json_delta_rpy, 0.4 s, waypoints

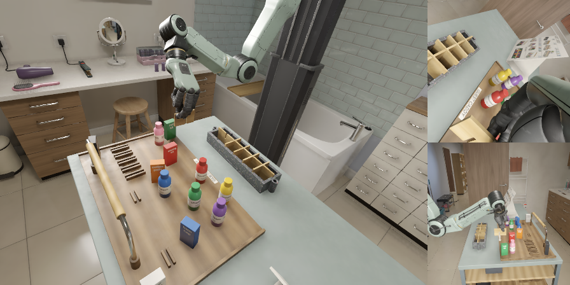R 604 30 158, 25 0 -97, 9 100 2, 0, tips 20 46 149, 31 65 150, 8 65 150, -14 52 68. Base. Camera 966 550 527, -57 -55 -61, -75 65 12

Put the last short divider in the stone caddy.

{"arm": {"position": {"x": -139.8, "y": 77.3, "z": -32.2}, "rotation": {"roll": 0.8, "pitch": 0.5, "yaw": -0.3}, "thumb": {"thumb_x": 1.2, "thumb_y": 12.8, "thumb_z": -4.0}, "index": {"index_x": -1.6, "index_y": -7.7, "index_z": -2.8}, "middle": {"middle_x": -0.9, "middle_y": -6.4, "middle_z": -2.9}, "ring": {"ring_x": 0.0, "ring_y": 0.1, "ring_z": 0.0}}}
